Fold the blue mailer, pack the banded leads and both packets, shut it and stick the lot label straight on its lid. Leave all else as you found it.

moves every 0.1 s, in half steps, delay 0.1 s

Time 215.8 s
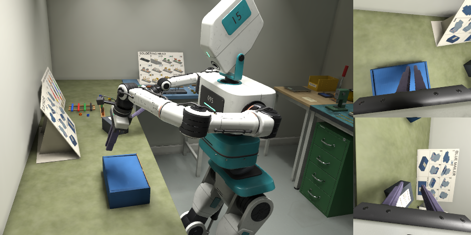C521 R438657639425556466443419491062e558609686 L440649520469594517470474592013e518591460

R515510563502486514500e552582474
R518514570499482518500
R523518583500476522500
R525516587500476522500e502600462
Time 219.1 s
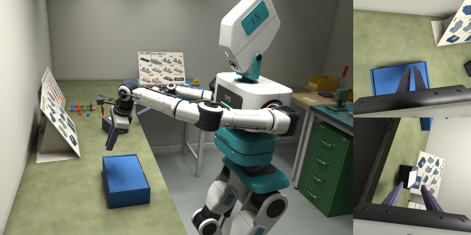C521 R448663673425535444472406479062e570640685 L440649520469594517470474592013e530594480

R500500500
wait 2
R496508495500500500468
R492516490
R486524486
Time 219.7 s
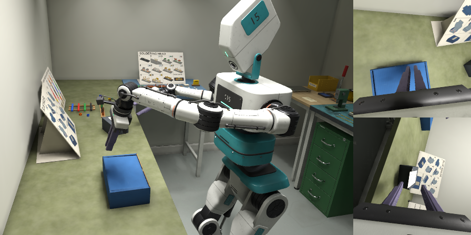C521 R448664673425534444472406479062e569641685 L440649520469594517470474592013e530594480

R481528484
R476526479500502500500
R472518475
R470510474
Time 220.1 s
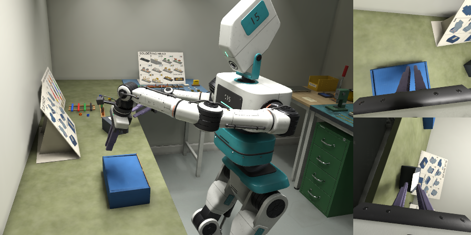C521 R443669669424534444472406480030e566643684 L440649520469594517470474592013e530594480

R469504478
R476502484
R484500487
R491500493
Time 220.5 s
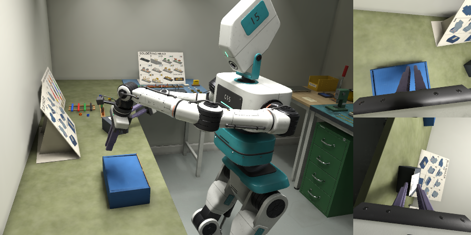C521 R437671664424534445472406480030e561643685 L440649520469594517470474592013e530594480

hold
hold
hold
R503500501500500500470 L502500499500500500487
L504500498
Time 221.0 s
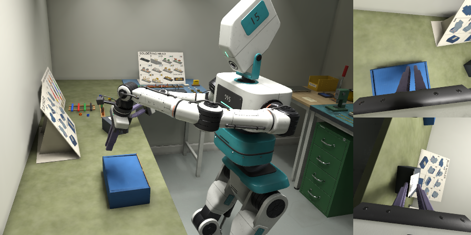C521 R436671663424534445472406479030e560643685 L440649520469594517470474592013e530594480

R500500500
hold
hold
hold
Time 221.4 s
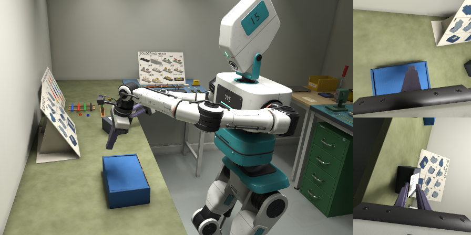C521 R436671663424534445472406479014e561643685 L441649520469594517471474592000e530594479

R500504500
R503500501
R503496501
R500488500
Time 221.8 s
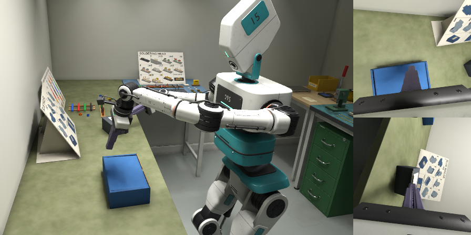C521 R436670663424534445473406480000e561643685 L441649519469594517470474592000e530594479

R499482498
R497478497
R497476497
R493474494
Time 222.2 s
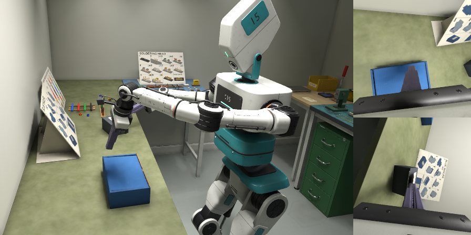C521 R435666663424534445472406480000e560641686 L441649520469594517470474592000e530594479

R491472493
R489470494
R491464495
R496458495
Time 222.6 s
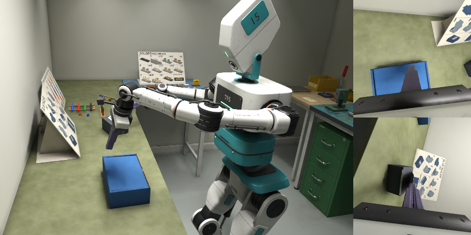C521 R434660662424535445472406479000e559638687 L441649520469594517470474592000e530594479

R500456496
R503460490498500501500
R504462462
R507466428498502501500
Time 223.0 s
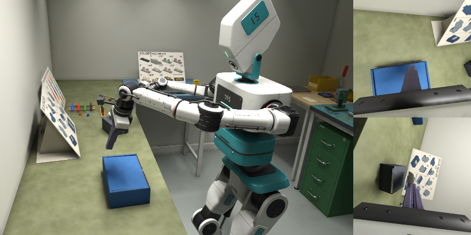C521 R433651660424534445472406480000e559635689 L441649520469594517470474592000e530594479

R509480401496504502500
R509498390497504503500
R510508392497504503500
R508508397496504502500
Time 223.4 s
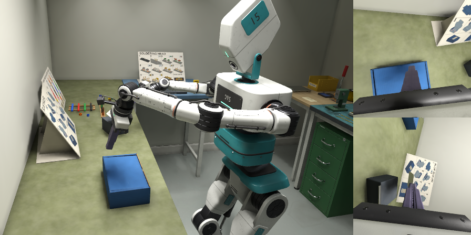C521 R435646640422532446473405482000e561629691 L441649519469594517470474592000e530594479

R508506410e465444514
R508504425496500502500e470488501
R507502439 L500500500
R504500442496502502500e479542487
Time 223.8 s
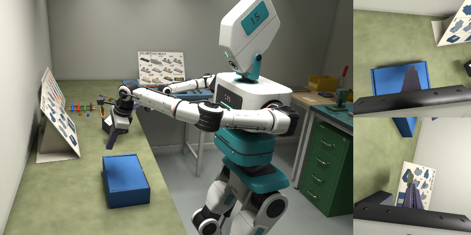C521 R437648620421530447474405484000e555621694 L441649519469594517470474592000e530594479

R503502449e479538487
R502504458500502500500e474508494
R504504462e466466506
R506504461500502500500e454440508
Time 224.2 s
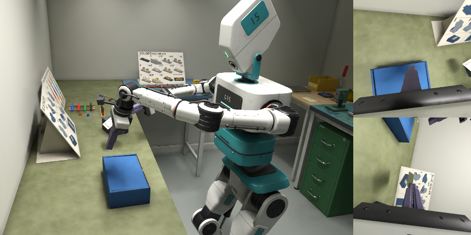C521 R437649609420529447474404486000e550627691 L441649519469594517470474592000e530594479

R506504461e448434504
R506502456497502499500e440436496
R511502437497504499500e413426482
R519502414500506500500e381416458
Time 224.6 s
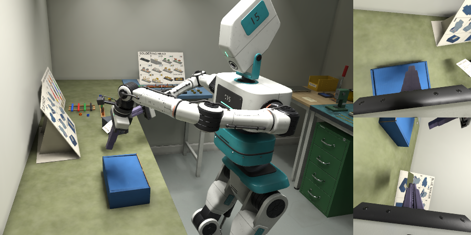C521 R439649600419529448474404486000e539614692 L441649519469594517470474592000e530594479

R525500399500508500500e362428431
R531502392502510499500e359458404
R536504388501510497500e370494389
R537506390501512497500e382516371
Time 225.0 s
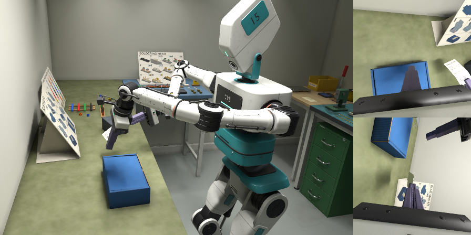C521 R444650578417529453473404487000e510599678 L441649519469594517470474592000e530594479

R535506390503512497500e398522352
R535504390504512498500e415516340
R537504390504510498500e439516337
R537504390502510499500e463520336
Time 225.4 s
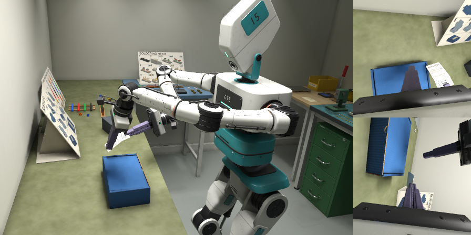C521 R452651554413532461470405489000e487603646 L441649519469594517470474592000e530594479

R535504397502510499500e481514350
R532502409504508498500e498504369
R525500429502506499500
R517502452500504500500
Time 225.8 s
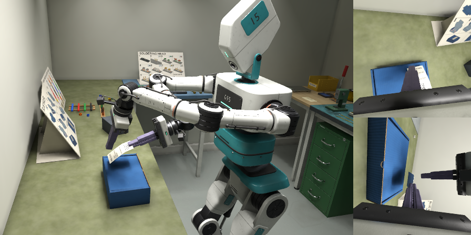C521 R459652531411534469468406489000e482606613 L441649519469594517470474592000e530594479

R508502473
hold
hold
hold
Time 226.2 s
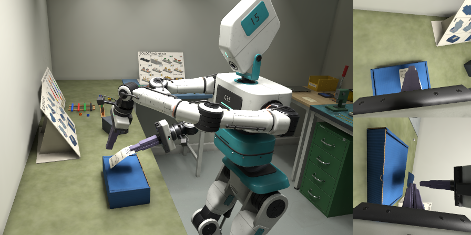C521 R461652524410534471468406490000e483608604 L441649519469594517470474592000e530594479

hold
R500512500 L504506500
R502524499 L510514503
R502528499 L507522501
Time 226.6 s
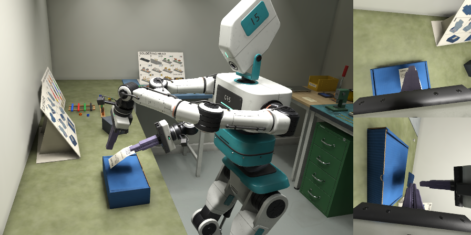C521 R461653524411534471468406490000e483608605 L441649520469594517470474592000e531594479

R502528499 L502528499
R503526501 L500538500
R503522501 L500544500
R503520501e502506495 L500544500
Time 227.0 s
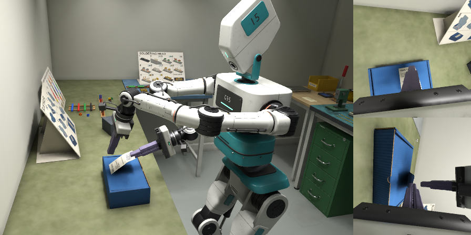C521 R462659524411534471468406490000e483612604 L442655520469594517470474592000e531598477

R508522503 L500544500
R510524504 L500542500
R510524504 L500540500
R507522501 L500530500
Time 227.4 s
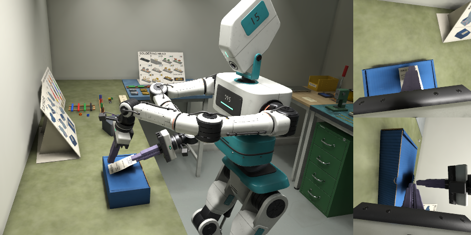C521 R463664525411534471468406490000e484615603 L442665520469594517470474592000e531603477

R505518502 L500524500
R503512501 L500518500
R502508499 L500516500
R502506499 Le500496500
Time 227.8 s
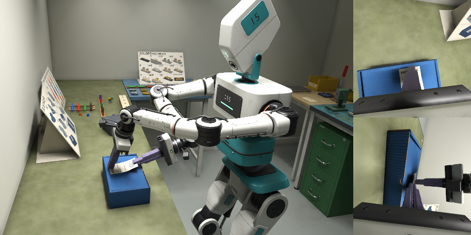C521 R464668525411534471468406490000e485617602 L442671520469594517470474592000e531606477

hold
hold
hold
R500500500501500497510
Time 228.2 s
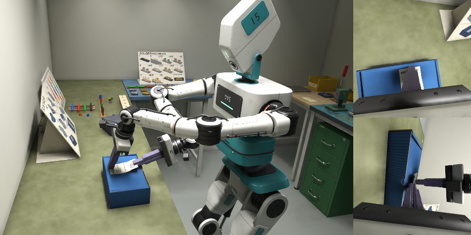C521 R465669525410533471468406490000e485618602 L442671520469594517471474592000e531605477

R500498500501500497509
R500498500500500500500
hold
hold
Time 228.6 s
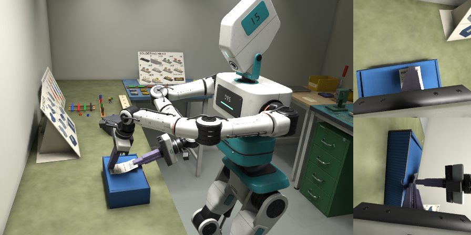C521 R464668525411534471467406489001e485618602 L442671520469594517471474592000e531605477

hold
hold
hold
R503500501
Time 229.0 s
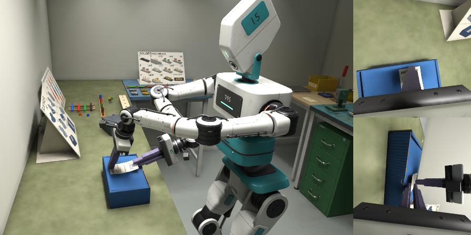C521 R465668525411534471467406489008e485618602 L442671520469594517471474592000e531605477

R512500504
R525500509
R536498513e504502488
R541500516 L502508499
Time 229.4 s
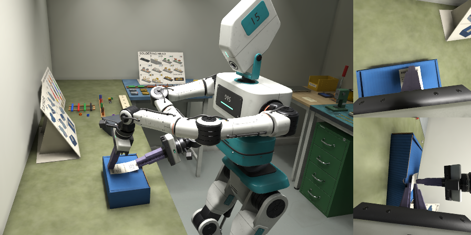C521 R469668527411534471467406489008e485619601 L442671520469594517471474592000e531605477

R540506514 L504508500
R530528509503500492500 L510508503
R515564505508500477500 L515508505499500498500
R500564500508502477500 L520508507
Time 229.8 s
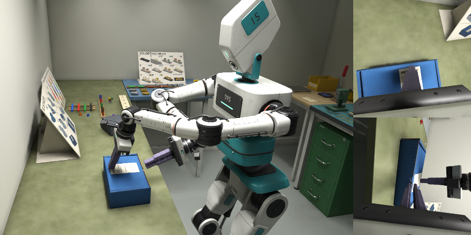C521 R477673529413539471463408488008e486621599 L443671520468593517471473592000e531605476

R490534497504500488500 L525508509
R488512496 L531510511
R488504496 L535510512
L538510513
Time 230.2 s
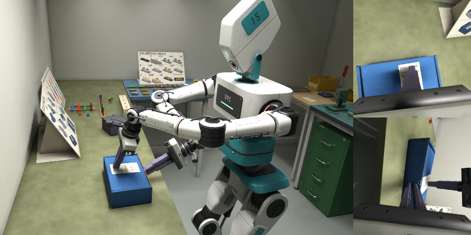C521 R476679529416547472456412486009e486624602 L448671522467593516471474592000e533604472

L538508514
R494502500 L538508514
L538508513
L538508513
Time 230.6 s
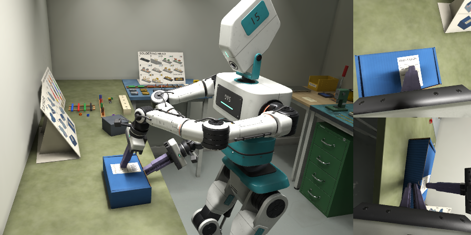C521 R476679529416547472456412486009e486624602 L455671524468593516471474592000e535604467

R496500500 L538508513
L535506512
L532506510e504494490
L525506509e506494493
